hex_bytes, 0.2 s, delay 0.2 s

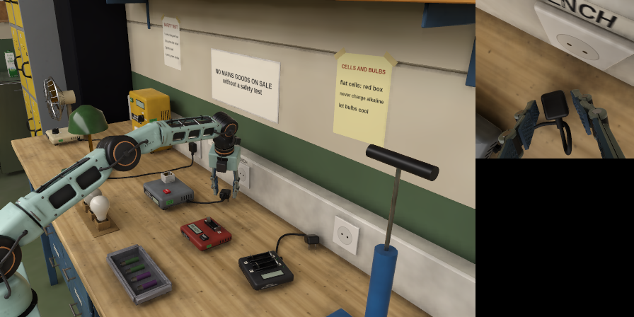R -43 651 1312, 0 95 31, 98 7 -20, 55. Camera 697, 0 37 93, 100 0 0

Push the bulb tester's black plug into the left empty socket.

7F8802803800800800FD1
